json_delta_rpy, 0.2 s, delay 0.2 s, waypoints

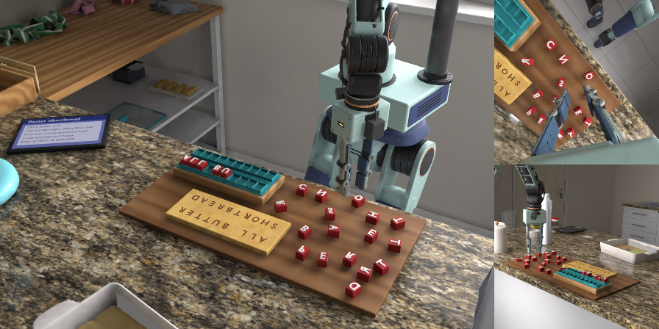R 406 227 98, 0 0 -100, -98 22 0, 34. Base. Camera 1244 753 785, -59 -59 -55, -70 72 -2

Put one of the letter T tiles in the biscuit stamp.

{"arm": {"position": {"x": -33.9, "y": 85.4, "z": -35.0}, "rotation": {"roll": 0.3, "pitch": -0.1, "yaw": -8.4}}, "base": {"forward": -0.2, "left": 0.1, "turn_left": 0.0}}
